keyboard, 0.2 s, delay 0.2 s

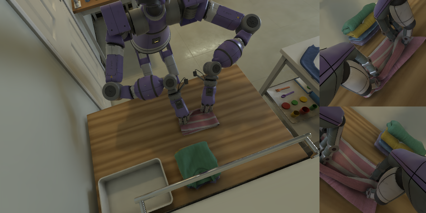R 32 857 410, 5 99 -11, 34 -12 -93, 6, tips 16 40 122, 21 60 125, 4 62 124, -12 60 121. L 142 857 459, -3 98 -19, 16 19 97, 0, tips 20 -44 122, 25 -55 125, 5 -52 124, -12 -50 122. Base. Camera 872, -10 86 50, 99 11 0

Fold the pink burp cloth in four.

R> s1 x6 thumb -1 1 -1
